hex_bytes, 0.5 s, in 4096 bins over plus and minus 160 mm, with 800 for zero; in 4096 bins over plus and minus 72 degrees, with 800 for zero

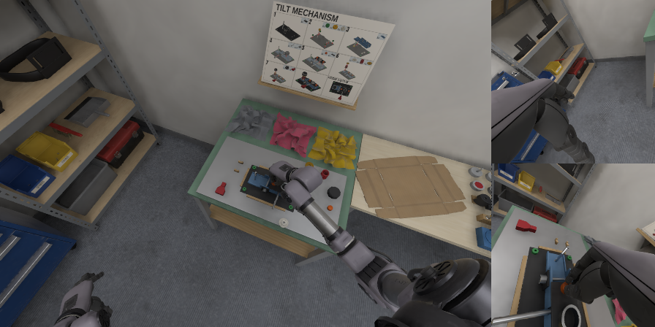R 122 809 381, -3 100 5, -58 -6 81, 1, tips 15 36 125, 21 53 126, 5 51 126, -11 40 66, -27 37 59. L -447 779 -23, 0 100 0, 58 0 -81, 96, tips 15 12 123, 26 -105 124, 5 -106 125, -16 -106 122, -40 -102 103. Base. Head -36 60. Camera 1668, 0 87 50, 100 0 0

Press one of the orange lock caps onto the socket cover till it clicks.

7E5801876800800800FFF81E91A78B7FA7797BC8007797B08037FE7E78048077E7800800800800800800000800800800800800800800800800800800800800800800800800800800800
